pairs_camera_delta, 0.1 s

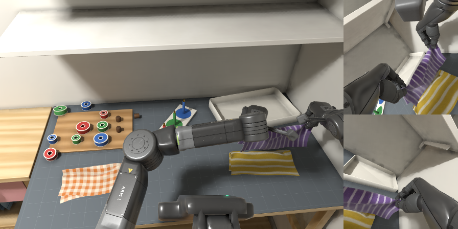R 469 31 971, 4 50 86, 14 -86 49, 0, tips 14 39 126, 22 53 126, 4 51 127, -13 47 121, -28 49 109. L 284 49 951, 10 51 86, -33 83 -45, 0, tips 15 -33 124, 20 -46 124, 4 -47 125, -13 -47 122, -28 -49 109. Base. Camera 855, 1 -74 -67

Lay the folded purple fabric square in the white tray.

R: position x=+0 y=+0 z=-1 rotation rx=-0.1 ry=+0.0 rz=+0.0 thumb thumb_x=+2 thumb_y=+20 thumb_z=-7 index index_x=-1 index_y=-11 index_z=-4 middle middle_x=+1 middle_y=-7 middle_z=-4 ring ring_x=+0 ring_y=+0 ring_z=+0 | L: position x=+0 y=+0 z=-1 rotation rx=-0.1 ry=+0.0 rz=+0.0 thumb thumb_x=+1 thumb_y=-14 thumb_z=-4 index index_x=+0 index_y=+7 index_z=-3 middle middle_x=+1 middle_y=+4 middle_z=-2 ring ring_x=+0 ring_y=-1 ring_z=+0 little little_x=+0 little_y=+0 little_z=+0 | base forward=+15 left=+0 turn_left=+0.4
